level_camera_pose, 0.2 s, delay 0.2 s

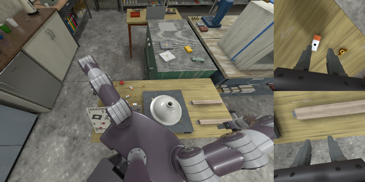R 691 786 113, 0 100 0, 99 0 11, 42. L -320 865 449, 1 100 0, -54 0 84, 39. Base. Head 34 60. Camera 941, 0 87 49, 100 0 0
R673697278500600500599500511042 L420716362501600500446500584039 B500500500 E500500

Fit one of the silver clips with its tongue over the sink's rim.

L423718361500600500452500588038
